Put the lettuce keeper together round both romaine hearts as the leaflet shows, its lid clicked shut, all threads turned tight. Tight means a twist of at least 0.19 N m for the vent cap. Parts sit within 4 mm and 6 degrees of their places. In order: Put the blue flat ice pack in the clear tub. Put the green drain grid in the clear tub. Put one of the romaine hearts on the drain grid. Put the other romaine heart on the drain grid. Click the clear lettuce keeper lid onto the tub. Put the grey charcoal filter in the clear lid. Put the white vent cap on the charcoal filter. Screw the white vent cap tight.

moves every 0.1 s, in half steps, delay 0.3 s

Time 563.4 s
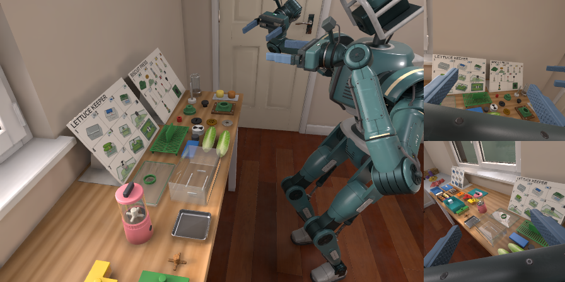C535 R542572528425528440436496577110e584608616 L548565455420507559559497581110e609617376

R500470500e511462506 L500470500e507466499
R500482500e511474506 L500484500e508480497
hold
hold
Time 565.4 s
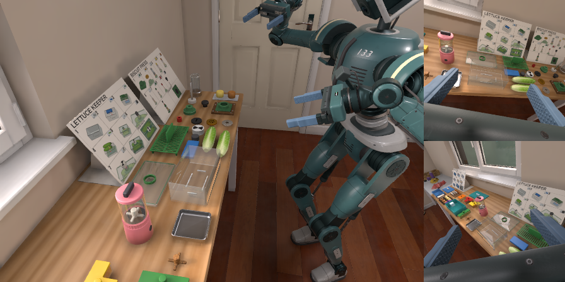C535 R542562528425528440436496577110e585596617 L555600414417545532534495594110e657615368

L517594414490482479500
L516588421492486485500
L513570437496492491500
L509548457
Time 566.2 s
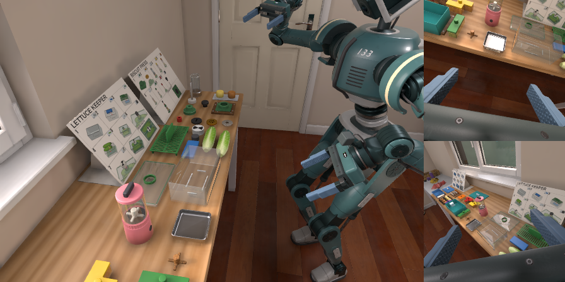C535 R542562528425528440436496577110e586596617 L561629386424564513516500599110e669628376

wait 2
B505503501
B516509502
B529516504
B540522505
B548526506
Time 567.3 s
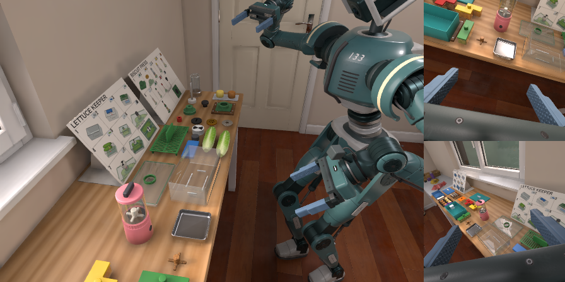C535 R528562515426528439435496576110e570596604 L549630373424564511514500599110e658628365

B546525507
B537520505
L502498501 B526514503
B513508502
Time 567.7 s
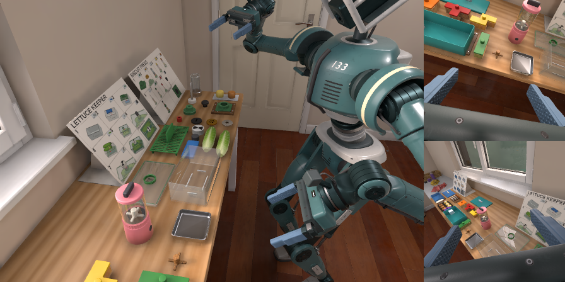C535 R507562495427528437434496575110e548596585 L531630354424564510512500599110e640628348

hold
hold
hold
hold
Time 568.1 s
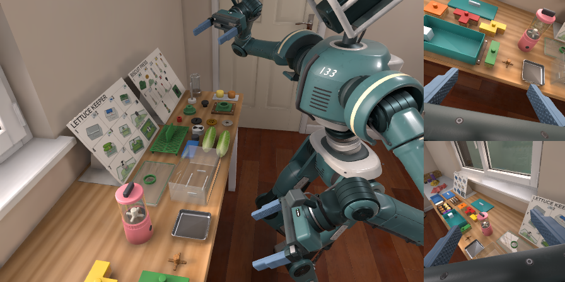C535 R496562484428529436433496574110e536596576 L522630343424564509511500599110e632628340

hold
hold
R499504502500500500460
R492522503501500498460
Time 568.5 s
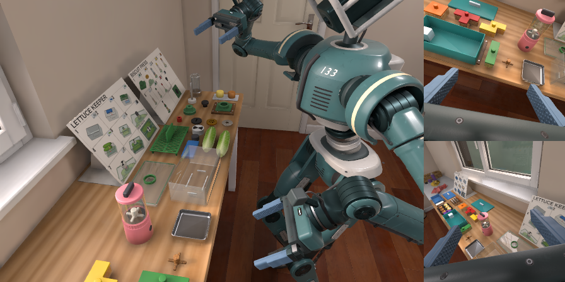C535 R497562485428528436433496574110e537596576 L523630344424564509511500599110e632628340

R485548503504500497460
R476578508512498495466
R469600511521496490500
R469612513532494485500
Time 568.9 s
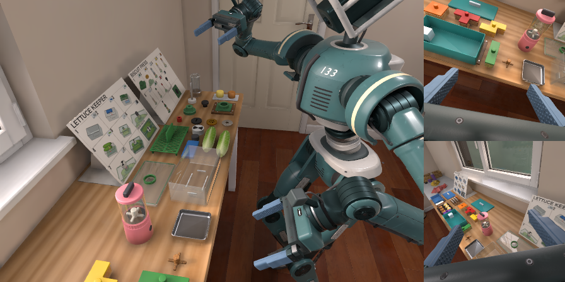C535 R496565485428529437433496574095e540598578 L523630344424564509511500599110e632628340

R469618513541490481500
R469620516548486477500
R468620517550484474500
R471620517550484472500
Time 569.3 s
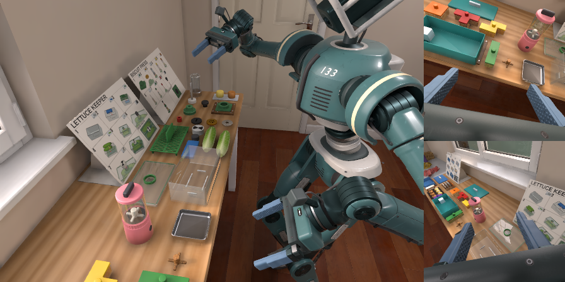C535 R490583487432542440431490572065e546600581 L523630344424564509511500599110e632628340

R471618517549482471500
R473616518546480472500
R474614520545480469500
R475614518543478468500
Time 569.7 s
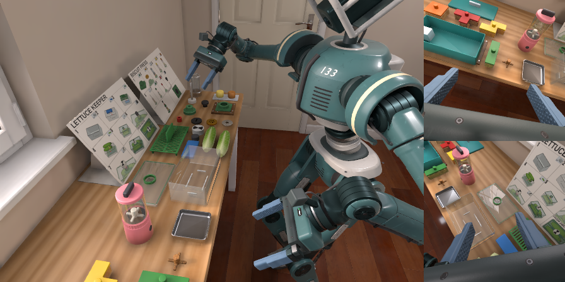C535 R484608490448572453421481558066e539605576 L523630344424564509511500599110e632628340

R477614518542476467500
R483616516539476468500
R488614514534480470500
R493610510526484475500
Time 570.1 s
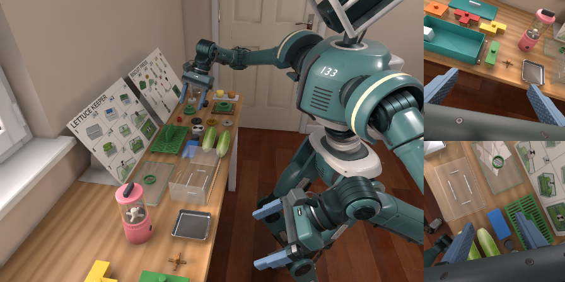C535 R478632494472592474409484539066e530611566 L523630344424564509511500599110e632628340

R494604508518488482500
R495582504509494491500
R499556502504498497500
R500528500
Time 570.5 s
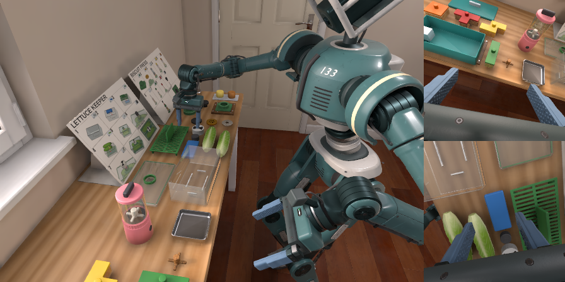C535 R475656496496600495402497522066e524616556 L523630344424564509511500599110e632628340

hold
R500500500
hold
hold
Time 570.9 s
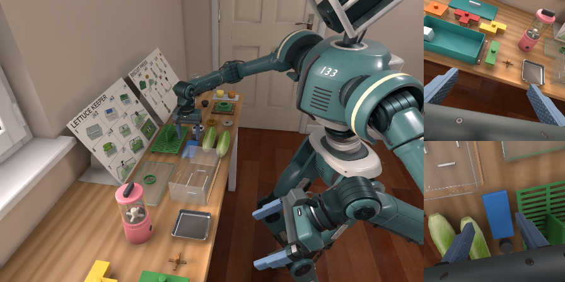C535 R475669497500600500402500519066e524620553 L523630344424564509511500599110e632628340

hold
R499516511
R499532520
R500546522
R501550516
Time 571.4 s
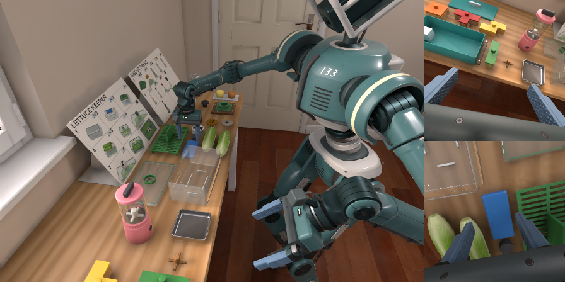C535 R475669497500600500402500519066e524620554 L523630344424564509511500599110e632628340

R500546509
R500536504
R500532500500500500500
R501532498
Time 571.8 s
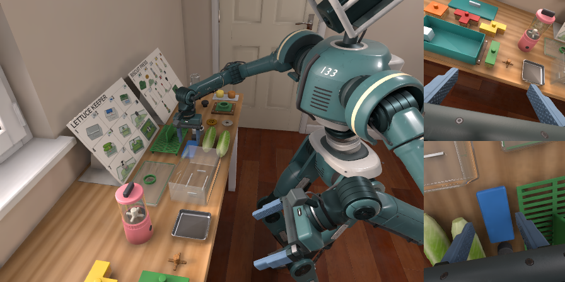C535 R475678501500600500402500519066e527622555 L523630344424564509511500599110e632628340

R501532498
R500528500
R500516500
hold
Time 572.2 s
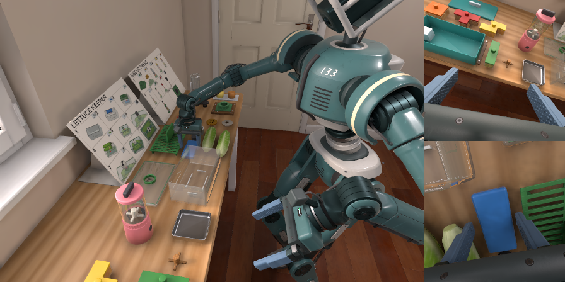C535 R475685501500600500402500519066e527624554 L523630344424564509511500599110e632628340

hold
R499500502500500500460
R496500503500500500460
R496500503500500500460
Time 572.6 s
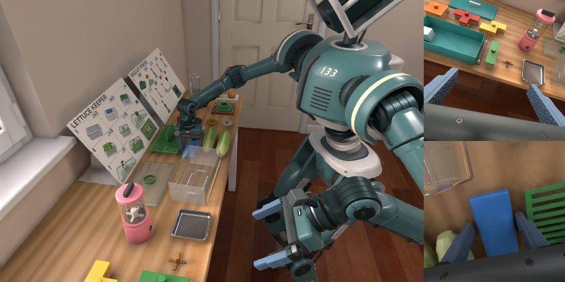C535 R475689501500600500402500519066e528626554 L523630344424564509511500599110e632628340

R499500502500500500460
R500500500500500500490
R500500500500500500490
R500500500500500500490
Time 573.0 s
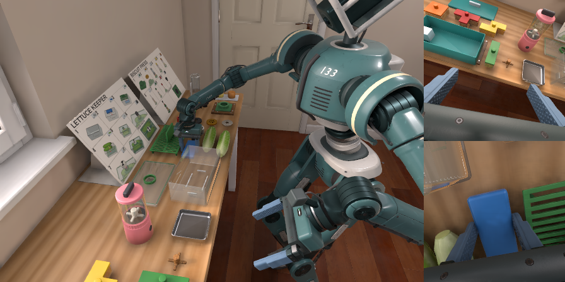C535 R474689502500600500402500519055e528626554 L523630344424564509511500599110e632628340

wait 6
R500478500
R500452500
R498418499
R498402499500502500500
R492392494
R482400482501504498500
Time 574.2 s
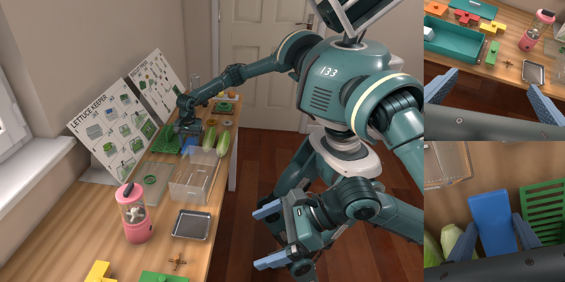C535 R474683502500600500402500519055e527624555 L523630344424564509511500599110e632628340

R457434457501504498500
R436470433500504500500
R431496415500504500500
R442502407502504501500
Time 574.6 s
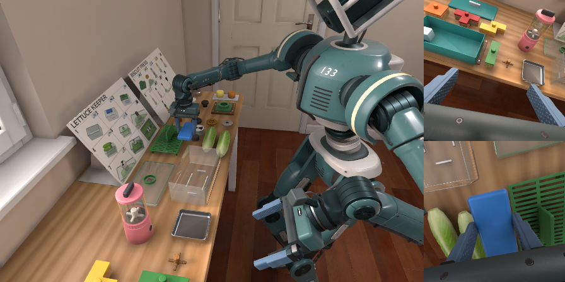C535 R472662499500600500402500521055e524617555 L523630344424564509511500599110e632628340

R472502402501504503500
R500502403501504503500
R517504423
R520504449e499512468
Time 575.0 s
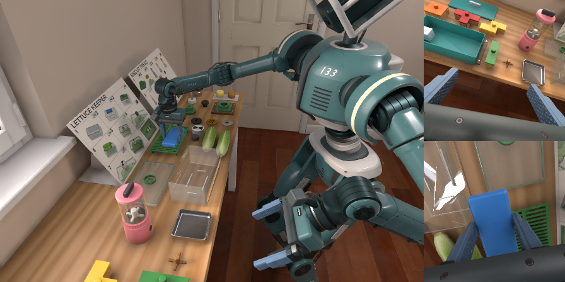C535 R459660481501600500403501524055e513615536 L523630344424564509511500599110e632628340

R515502476
hold
hold
hold
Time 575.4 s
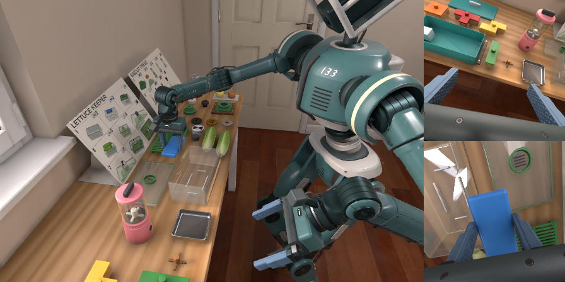C535 R462661467500600501403500525055e511616524 L523630344424564509511500599110e632628340

R516500486
R534502470
R550502456
R555502450498500499500
R562504446
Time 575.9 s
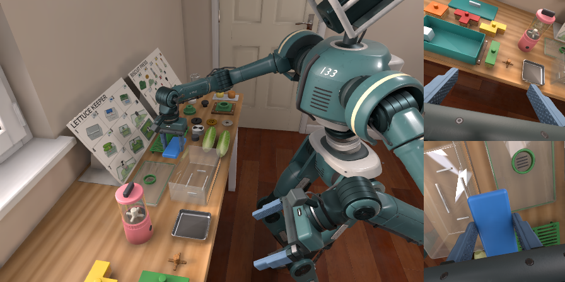C535 R464661466500600500403500526055e511617524 L523630344424564509511500599110e632628340

R559506447
R551518454e501504485
R537538467
R520558483
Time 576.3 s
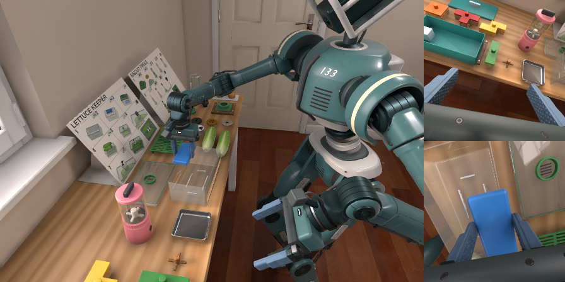C535 R475662456500600500403500525055e512620520 L523630344424564509511500599110e632628340

R508572493
R500574500
R500568500
R500552500
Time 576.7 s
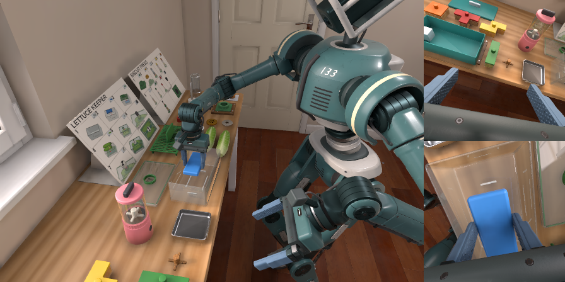C535 R483669449500600500403501525055e513623517 L523630344424564509511500599110e632628340

R500536500
R500526500
R500522500
R500514500
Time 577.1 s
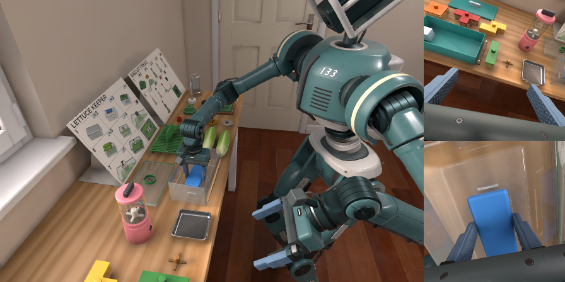C535 R483683449501600500403501525055e516628517 L523630344424564509511500599110e632628340

hold
hold
hold
hold
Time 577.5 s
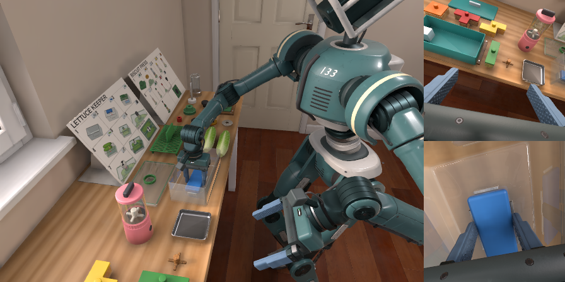C535 R483688449501600500403501525055e516629516 L523630344424564509511500599110e632628340

R500500500500500500511
hold
R500498500
hold
hold
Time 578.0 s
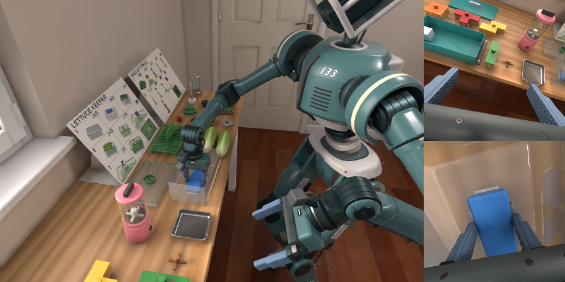C535 R483688449500600500403501525059e517629516 L523630344424564509511500599110e632628340

hold
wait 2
R500478500
R500450500
R498420499
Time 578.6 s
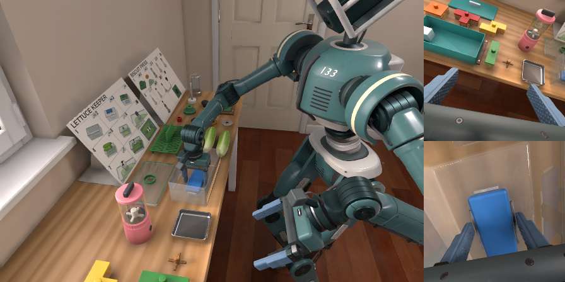C535 R483687449500600500403501525066e516629516 L523630344424564509511500599110e632628340

R500402500
R496390503497500501500
R490396511493500501500
R467434537487500503500e495480540
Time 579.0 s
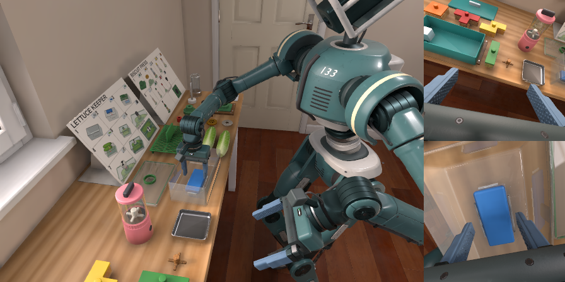C535 R483673449500600499403500525066e513624518 L523630344424564509511500599110e632628340

R444474565483498502500e508496563
R433502582478498502500
R433510587475498505500
R440512590474498507500
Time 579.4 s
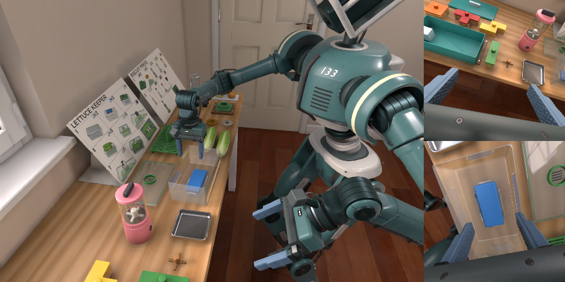C535 R478658454498600493403500525066e511619522 L523630344424564509511500599110e632628340

R443512592474498507500
R449510595474498507500
R454510598474496507500
R461510601474496507500
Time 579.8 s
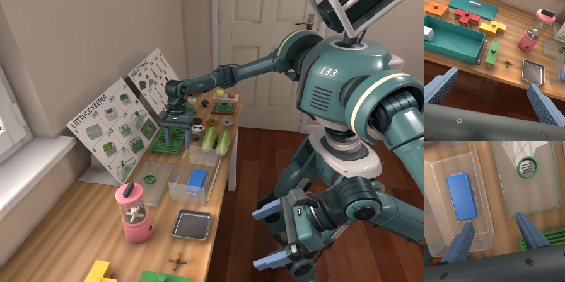C535 R465660472495597475403501523066e516620539 L523630344424564509511500599110e632628340

R467510602474498507500
R473510605477498506500
R477510605479498505500
R484510604482498504500
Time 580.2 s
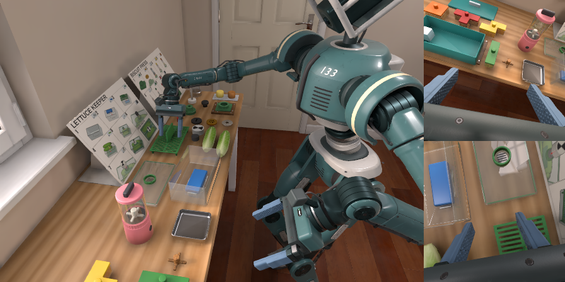C535 R455662496491589455402501521066e526620556 L523630344424564509511500599110e632628340

R491510599487500503500
R495508579495500502500
R499504554497500501500
R500502527
